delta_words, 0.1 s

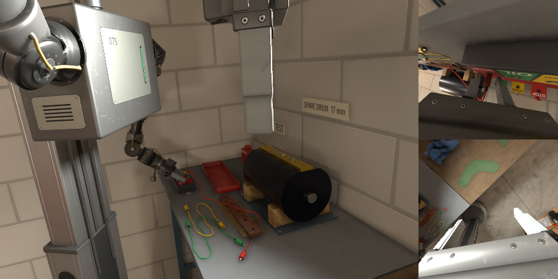R 46 43 267, 0 100 0, -21 0 -98, 110. L -163 520 1252, 83 53 -19, 22 0 98, 32. Base. Camera 577, -2 26 96, 100 9 0

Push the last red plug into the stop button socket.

R right 0 L left 10 up 6 away 2 tipaway 0 B500500500
